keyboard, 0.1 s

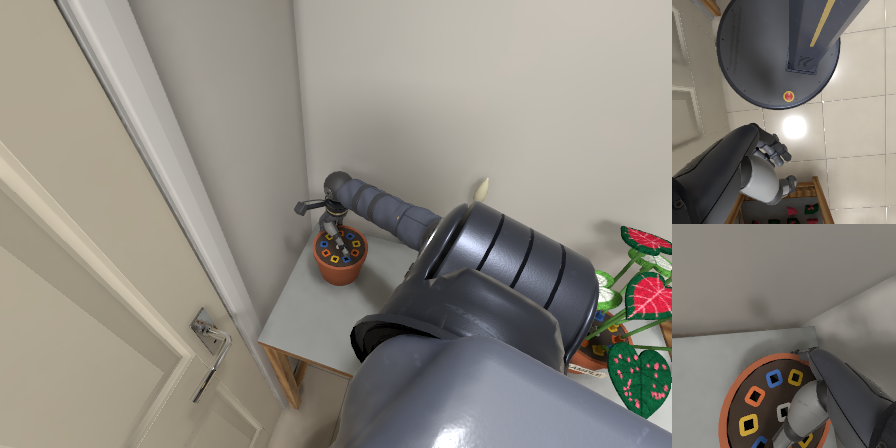R -2 741 559, 23 86 -45, -40 51 77, 96, tips 13 -31 114, 22 116 119, 4 113 124, -13 110 121, -28 104 102. L -49 1040 -419, 22 59 -78, 9 -80 -59, 21, tips 15 -29 124, 21 -64 125, 4 -65 125, -12 -65 122, -28 -67 109. Base. Head -56 49. Camera 1635, 0 75 66, 100 0 0

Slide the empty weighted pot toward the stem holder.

R> d2 s3
